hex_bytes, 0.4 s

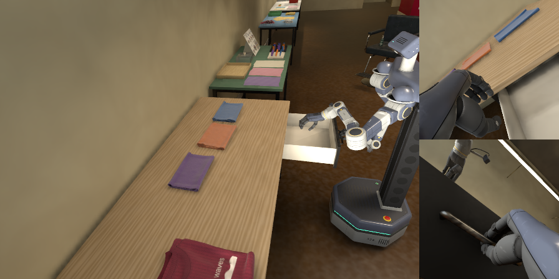R 848 1093 1624, -92 28 29, -27 -96 8, 0, tips 16 42 123, 22 50 124, 6 46 123, -13 49 121, -27 57 109. L 552 919 1503, -32 94 11, 89 34 -29, 39, tips 15 -20 124, 21 -74 126, 4 -74 125, -12 -75 122, -27 -77 109. Base. Camera 1801, -5 54 84, 100 9 0

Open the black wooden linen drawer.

800800800800800800FFF7C06338F582690687E81786282C7F283D8127E584F81680080080080080080096F800800800800800800800800800800800800800800800800800800
